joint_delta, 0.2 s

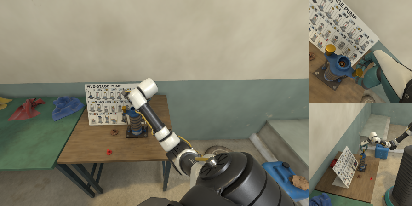R joints 24 21 103 4 -94 29, 520 -385 243, 1 2 -100, 86 -51 0, 19, tips 13 28 124, 24 62 125, 6 63 124, -10 41 57, -21 41 51. Torso joints 444. Base. Head -42 41. Camera 55 -61 756, 57 -50 -65, -67 -75 0

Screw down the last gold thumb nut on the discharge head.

R560404406264428693485t505517495i498491497m501495498r500501499l500500500 B500500500
